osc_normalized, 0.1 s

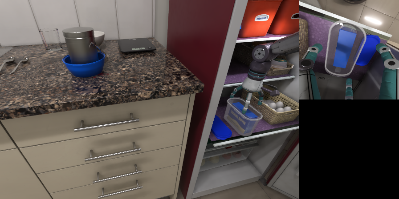R 523 99 739, 0 0 -100, 22 98 0, 119, tips 0 -66 123, 57 33 123, -58 33 123. Camera 45 652 1162, 80 -20 -56, -24 -97 0

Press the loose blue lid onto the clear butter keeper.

[0.000, 0.000, 0.000, 0.000, 0.000, -0.007, -0.98, 0.000, 0.000, 0.000, 0.000, 0.000, 0.000, 0.000, 0.000, 0.000]
